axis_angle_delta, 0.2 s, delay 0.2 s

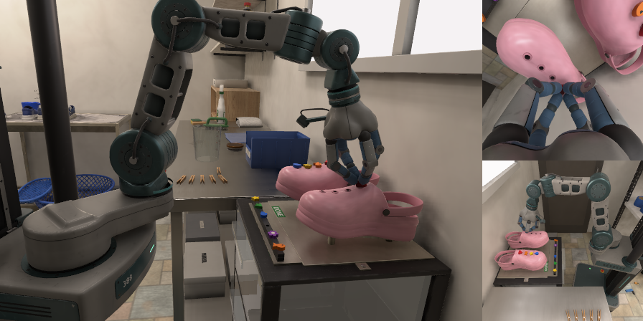R 606 181 162, 31 8 -95, 89 33 32, 11, tips 0 -15 157, 14 0 158, 0 15 157, -14 0 157. Base. Camera 425 -481 366, -10 96 -27, 99 12 3

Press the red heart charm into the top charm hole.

position: 0.4 0.1 -1.4; rotation: -0.33 0.13 0.94 0.1; gripper: 0.0; thumb: 0.0 0.7 0.0; index: -0.8 0.0 -0.1; middle: 0.0 -0.8 -0.1; ring: 0.8 0.0 -0.1
base: 0.0 0.0 0.0
